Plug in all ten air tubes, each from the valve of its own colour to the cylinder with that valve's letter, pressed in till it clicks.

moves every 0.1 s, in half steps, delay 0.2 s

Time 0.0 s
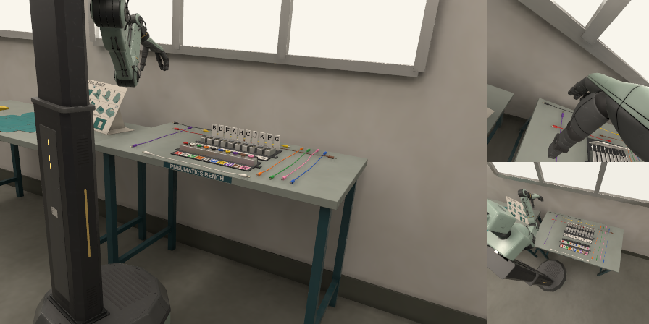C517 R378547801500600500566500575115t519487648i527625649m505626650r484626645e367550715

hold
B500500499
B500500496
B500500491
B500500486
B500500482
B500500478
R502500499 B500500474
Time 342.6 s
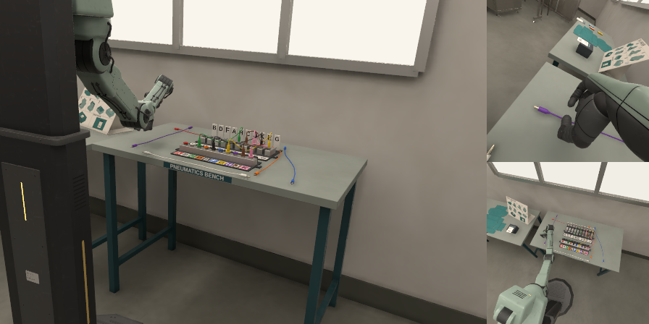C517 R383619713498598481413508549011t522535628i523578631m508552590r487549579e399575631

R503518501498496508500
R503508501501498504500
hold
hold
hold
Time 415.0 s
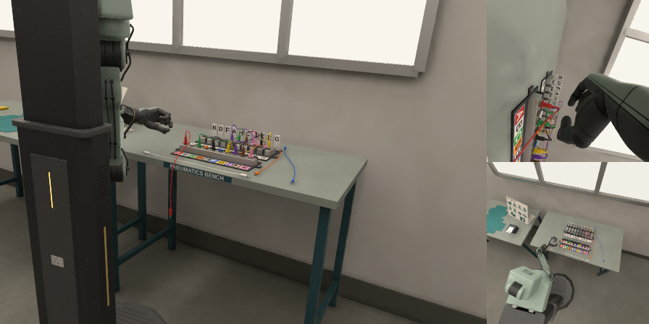C517 R423604684593535495512482598014t522533629i523580631m508552589r487548579e390618580

R461528400496518498500
R460538394494516499500
R463556395494516499500
R468574403494516499500
R478594418494516499500
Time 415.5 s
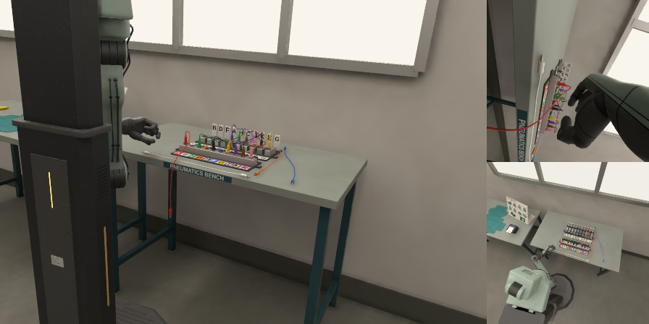C517 R411616653592533479527485595015t522532629i523580631m508552589r487548579e395619566

R489610437493516500500
R497620461494514502500
R507628478494512502500
R514628493495512503500
R521622503496512505500
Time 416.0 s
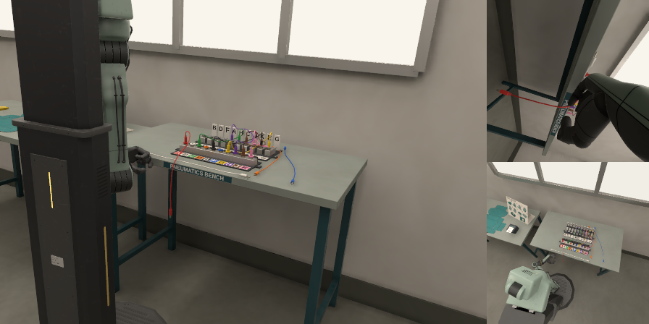C517 R410648640589530467538490592015t522532629i523580631m508552589r487548579e399618561

R527612511496510505500
R529598521497510507500
R532572534501512509500
R534548542501512509500
R529528543501508509500
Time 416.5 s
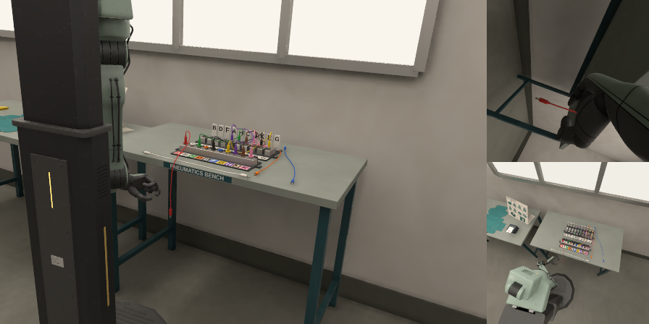C517 R417673644584533456548493587015t522532629i523580631m508552589r487548579e392619571

R522514536503506508500
R515506522503504505500
R508502512
hold
R499498503
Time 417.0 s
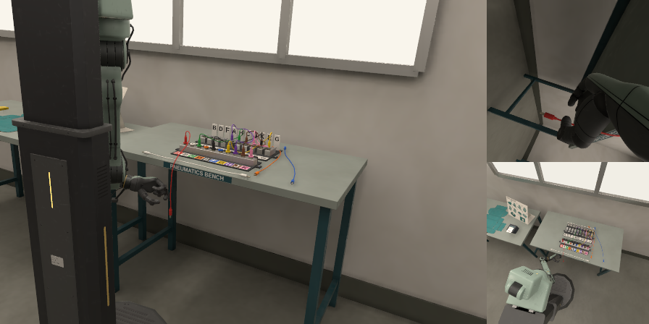C517 R423678651579537451554495584015t522532629i523580631m508552589r487548579e389618580

hold
hold
hold
R509512492
R517522486
R520526484501500502500
